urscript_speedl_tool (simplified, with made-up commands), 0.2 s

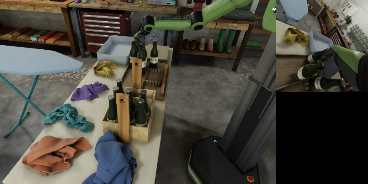R 27 544 1205, 20 97 15, -61 0 79, 21, tips 16 28 124, 24 64 126, 7 64 125, -10 41 57. Base. Camera 773, 0 61 79, 100 -1 0

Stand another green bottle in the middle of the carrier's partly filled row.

speedl(in_tool([0.023, -0.056, -0.097, 0.09, -0.05, -0.04]), a=5)
rq_move(239)
set_thumb([0.000, 0.000, 0.000])
set_index([0.000, 0.000, 0.000])
set_middle([0.000, 0.000, 0.000])
set_ring([0.000, 0.000, 0.000])
set_base([0.000, 0.000, 0.00])
